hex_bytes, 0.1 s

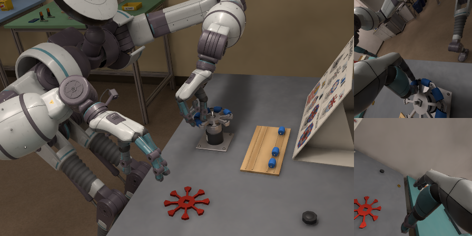R -163 613 814, 21 94 -26, 73 -32 -60, 119, tips 21 -14 152, 30 130 154, 6 130 155. L -22 702 1175, 16 97 -15, 89 -7 46, 6, tips 21 -38 153, 24 -75 155, 9 -55 84. Camera 815, -6 50 86, 99 13 0

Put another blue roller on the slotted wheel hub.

800800800800800800000800800800800800800800800800800800800800800800FFF8058147FF8047EC802800800800
